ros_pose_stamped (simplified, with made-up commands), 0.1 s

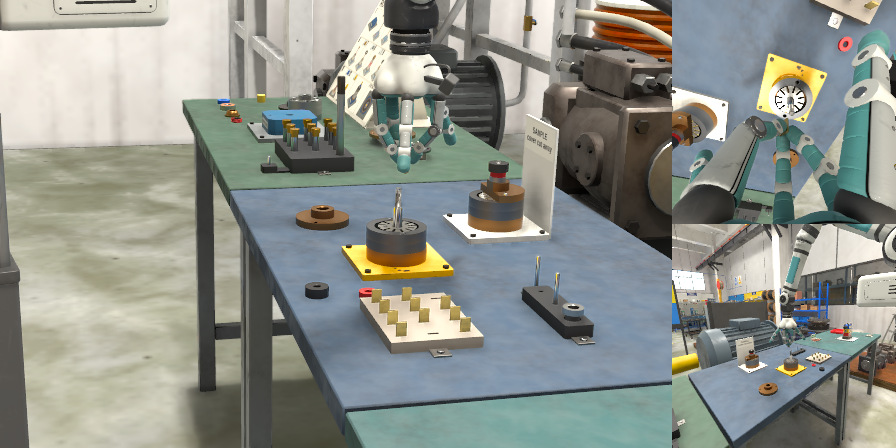R 542 -28 169, 0 -1 -100, -67 74 -1, 3, tips 0 -8 146, 107 -34 135, 6 7 148, -7 7 148, -102 -33 138. Base. Camera -222 -1446 542, 40 87 -29, 91 -41 2
pose: {position: {x: 0.5418, y: -0.0276, z: 0.1687}, orientation: {x: -0.358, y: 0.934, z: -0.003, w: 0.000}}
gripper: {position: 0.0027}
thumb: {thumb_x: 0.0000, thumb_y: -0.0085, thumb_z: 0.1462}
index: {index_x: 0.1070, index_y: -0.0344, index_z: 0.1346}
middle: {middle_x: 0.0062, middle_y: 0.0073, middle_z: 0.1476}
ring: {ring_x: -0.0068, ring_y: 0.0075, ring_z: 0.1476}
little: {little_x: -0.1019, little_y: -0.0334, little_z: 0.1376}
base: {forward: 0.0000, left: 0.0000, turn_left: 0.000}

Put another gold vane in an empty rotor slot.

pose: {position: {x: 0.5459, y: -0.0103, z: 0.1489}, orientation: {x: -0.394, y: 0.919, z: 0.000, w: 0.001}}
gripper: {position: 0.0005}
thumb: {thumb_x: 0.0000, thumb_y: -0.0057, thumb_z: 0.1447}
index: {index_x: 0.1068, index_y: -0.0342, index_z: 0.1348}
middle: {middle_x: 0.0024, middle_y: 0.0038, middle_z: 0.1443}
ring: {ring_x: -0.0030, ring_y: 0.0040, ring_z: 0.1449}
little: {little_x: -0.1018, little_y: -0.0335, little_z: 0.1377}
